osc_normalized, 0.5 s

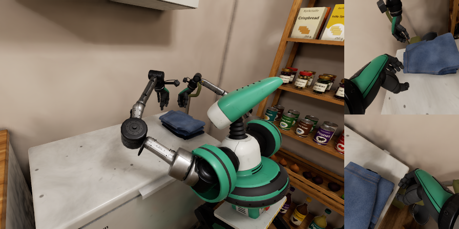R 649 -178 957, -28 19 -94, 96 8 -27, 21, tips 15 29 125, 21 65 125, 4 65 125, -12 65 122, -28 68 109. L 578 52 1029, -2 1 -100, -56 83 2, 45, tips 15 -17 125, 21 -77 126, 4 -77 125, -13 -77 122, -28 -79 109. Base. Camera -138 620 1420, 67 -60 -44, -64 -77 8

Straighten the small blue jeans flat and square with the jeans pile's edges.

[0.028, 0.191, -0.030, -0.144, -0.211, -0.062, 0.56, 0.000, 0.000, 0.000, 0.000, 0.000, 0.000, 0.000, 0.000, 0.000, 0.000, 0.000, 0.000, 0.000, 0.000, 0.000, 0.000, 0.000, 0.000, 0.000, 0.000, 0.000, 0.07, 0.000, 0.000, 0.000, 0.000, 0.000, 0.000, 0.000, 0.000, 0.000, 0.000, 0.000, 0.000, 0.000, 0.000, 0.000, 0.000, 0.000, 0.000]
